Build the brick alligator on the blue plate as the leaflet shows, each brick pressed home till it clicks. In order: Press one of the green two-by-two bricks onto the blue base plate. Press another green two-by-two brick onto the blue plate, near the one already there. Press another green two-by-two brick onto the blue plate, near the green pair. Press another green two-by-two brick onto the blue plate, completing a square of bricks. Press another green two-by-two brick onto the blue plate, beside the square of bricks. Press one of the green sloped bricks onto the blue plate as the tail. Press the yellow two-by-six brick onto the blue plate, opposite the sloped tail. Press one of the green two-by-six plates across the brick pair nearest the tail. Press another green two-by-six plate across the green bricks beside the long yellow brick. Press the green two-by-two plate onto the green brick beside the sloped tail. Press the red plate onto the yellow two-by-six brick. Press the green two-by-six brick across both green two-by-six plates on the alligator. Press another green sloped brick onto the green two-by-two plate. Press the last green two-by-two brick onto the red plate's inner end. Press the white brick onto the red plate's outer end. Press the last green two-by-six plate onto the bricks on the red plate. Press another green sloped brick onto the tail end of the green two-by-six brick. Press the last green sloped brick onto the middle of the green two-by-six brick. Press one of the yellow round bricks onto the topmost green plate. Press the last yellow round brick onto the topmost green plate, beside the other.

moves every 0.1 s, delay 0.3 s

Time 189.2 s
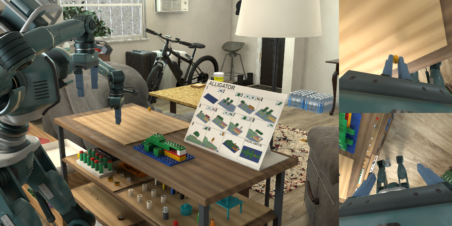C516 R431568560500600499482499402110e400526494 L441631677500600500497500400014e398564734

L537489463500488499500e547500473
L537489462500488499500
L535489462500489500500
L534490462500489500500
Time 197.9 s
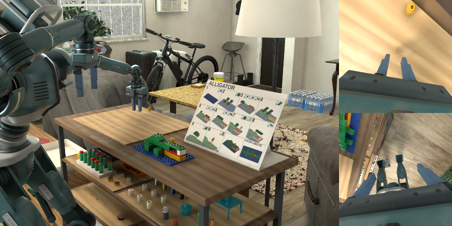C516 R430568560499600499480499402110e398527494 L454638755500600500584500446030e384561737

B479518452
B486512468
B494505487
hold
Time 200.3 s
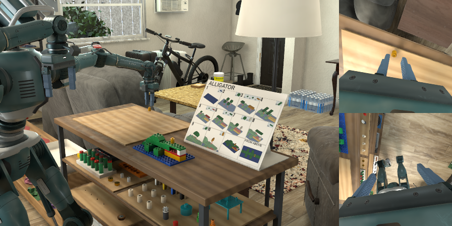C516 R408568560499600500461499408110e364527501 L470636777500600500571500430030e406563740

L499512504
L500514503
L500512502500500500491
L500508500
L500505500
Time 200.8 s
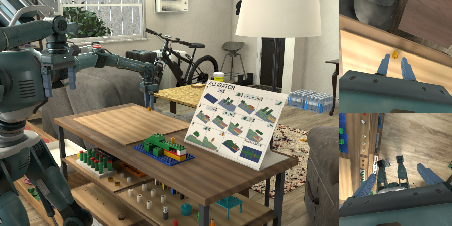C516 R408568560499600500461499408110e364527501 L470639777500600500571500430030e407563740

hold
hold
hold
L500500500500500500478
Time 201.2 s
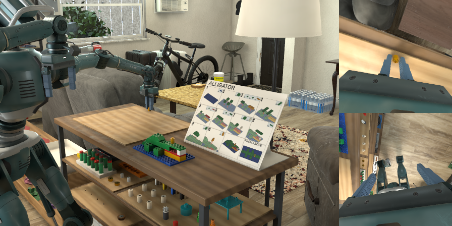C516 R408568560499600499461499408110e364527501 L469643778500600500571500430021e409564739

hold
hold
hold
L500497499
L500490498
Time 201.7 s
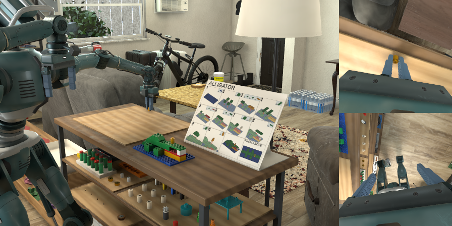C516 R408568560499600499461499408110e364527501 L470643778500600500571500430015e409564739

L502485488
L504484472
L506486459500501500500
L507489452
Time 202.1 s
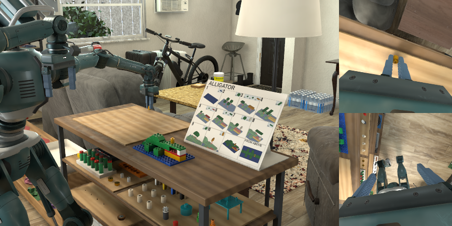C516 R408568560499600499461499408110e364527501 L470640777500600500571500430014e408564740

L508492448499501500500e492500504
L509494446
L509494446499501500500
L508495447500501501500
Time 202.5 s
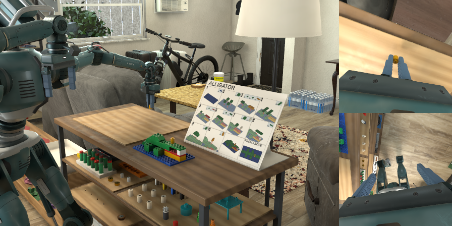C516 R408568560499600499461499408110e364527501 L472635759500600501571500429014e402561742

L509495447500501501500
L509495447500502500500
L509494447
L508494447499501500500
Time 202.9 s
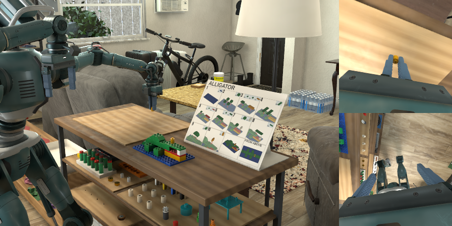C516 R408568560499600499461499408110e364527501 L476632735500600500570501428014e402561742

L508495447
L508495447500501500500
L509494447500501500500
L509494447499501500500
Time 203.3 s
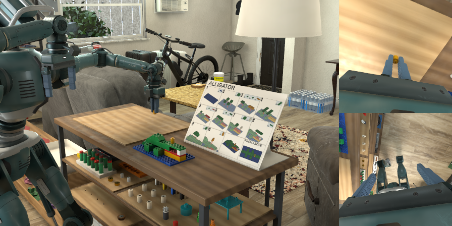C516 R408568560499600499461499408110e364527501 L480629712500600500568500427014e409563739

L509494447499502500500e529505481
L509494447e531503477
L508494447500501500500e531502474
L508494448500501500500
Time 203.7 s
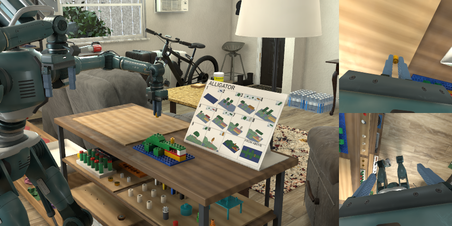C516 R408568560499600499461499408110e364527501 L483627689500600500567500426014e420566733

L509494448500501500500
L509494447500501500500
L508494447500501500500
L508494447
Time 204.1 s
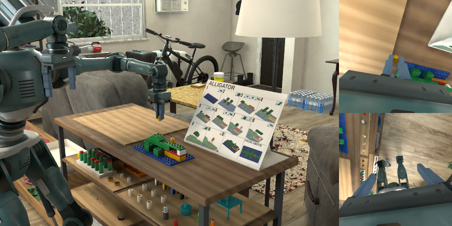C516 R408568560499600499461499408110e364527501 L487624666500600500566500425014e433567723

L508494447499501500500
L509494446499502500500
L509495446
L508495447500501499500
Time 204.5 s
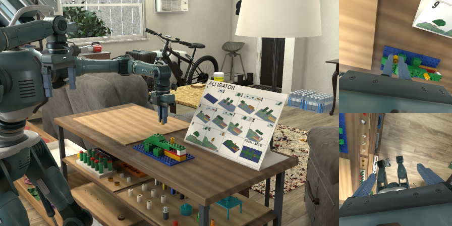C516 R408568560499600499461499408110e364527501 L491621643500600500565500424014e445568707

L508497449500501499500
L508501452
L506506462500501500500
L503510478
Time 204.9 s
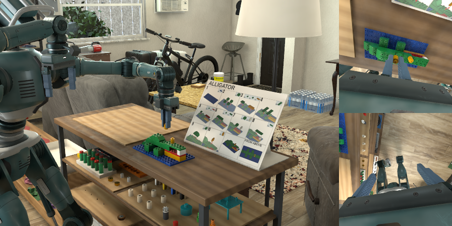C516 R408568560499600499461499408110e364527501 L494619620500600500563500422014e453568686

L501510491
hold
hold
hold
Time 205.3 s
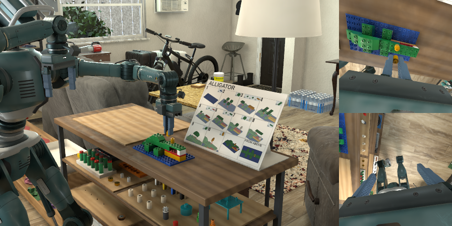C516 R408568560499600499461499408110e364527501 L496622607499600500562501422014e455569670

L501504502
L502509504
L502513503
L501513501
L500510500
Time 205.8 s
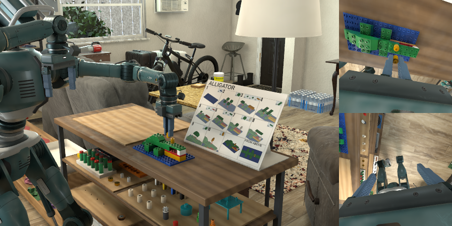C516 R408568560499600499461499408110e364527501 L497623607500600500562500422014e455570670

L501507501
L501505501
L500504501
hold
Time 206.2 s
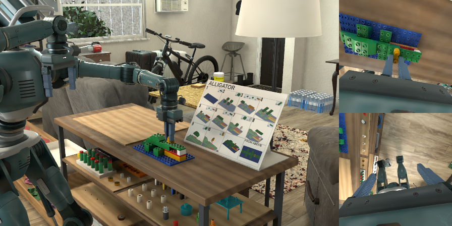C516 R408568560499600500461499408110e364527501 L497628607500600500562500422014e455572670

hold
L499501499
L499501498
L499501499
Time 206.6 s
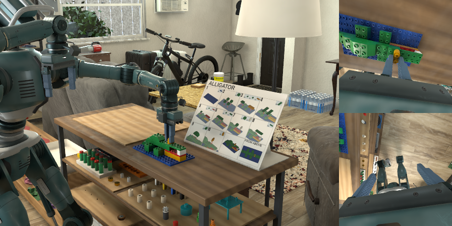C516 R408568560499600499461499408110e364527501 L497629608500600500562500422014e455573670

L499501501
L500501501
L501502500
L501504499500499500500
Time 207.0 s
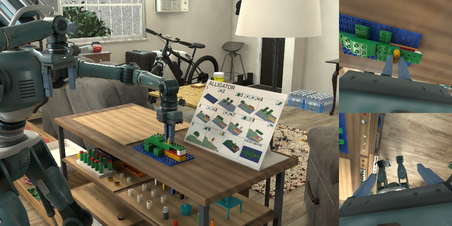C516 R408568560499600499461499408110e364527501 L497629607500600500562500422014e455573670

L501507499
L500508500
L500508500
L500509500
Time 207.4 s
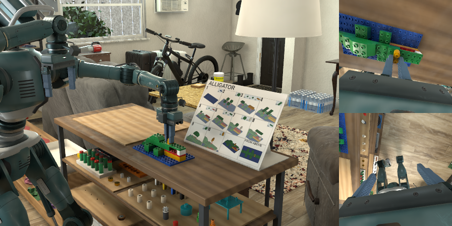C516 R408568560499600499461499408110e364527501 L497630607500600500563500422014e455573670

hold
L500507500
L500505500
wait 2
L500503500500500500505
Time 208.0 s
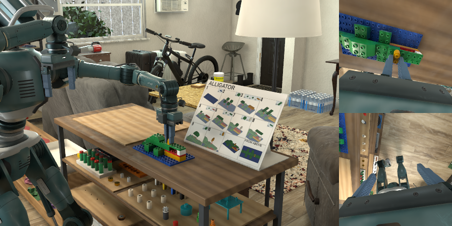C516 R408568560500600499461499408110e364527501 L497630607500600500563500422014e455573670

L500501500500500500510
L500500500500500500509
hold
L500492500
L500485500
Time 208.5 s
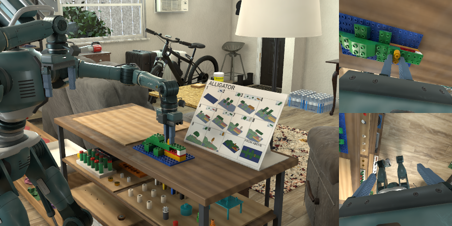C516 R408568560499600500461499408110e364527501 L497631607500600500563500422023e455573670

L499472501
L497461503500500500540
L490457509500500500540e501477514
L482457517500500501540
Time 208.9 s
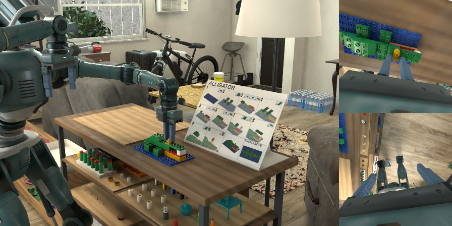C516 R408568560499600499461499408110e364527501 L497626608500600500563500422023e455570671

L474465526500500501540
L469474530500500500532
L467482531
L469488530
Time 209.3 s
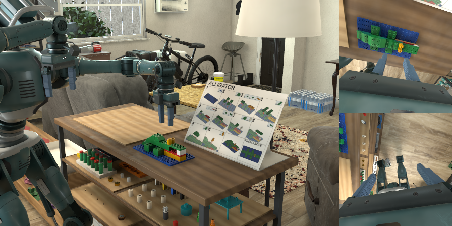C516 R408568560499600500461499408110e364527501 L493610612500600500563500422047e455563677

L476494523
L485497514
L493499506
L498500502
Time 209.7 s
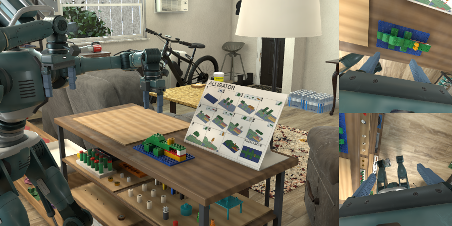C516 R408568560499600500461499408110e364527501 L478601626501600499563499422079e450561696

hold
hold
hold
hold
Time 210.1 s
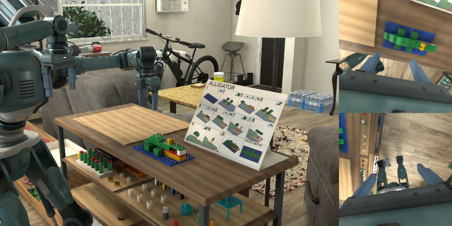C516 R408568560499600500461499408110e364527501 L476600628500600499563499422079e449561698

hold
hold
hold
hold
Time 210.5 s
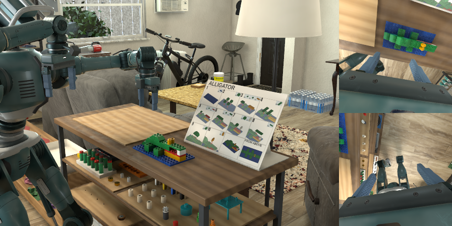C516 R408568560499600499461499408110e364527501 L476600628500600500563500422079e449561698

hold
hold
hold
hold
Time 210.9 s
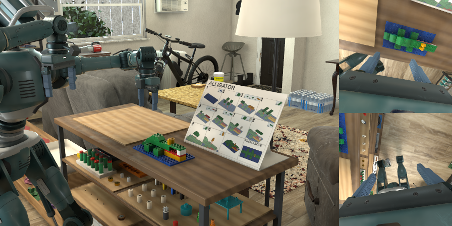C516 R408568560499600499461499408110e364527501 L476600628500600500563500422079e449561698

done
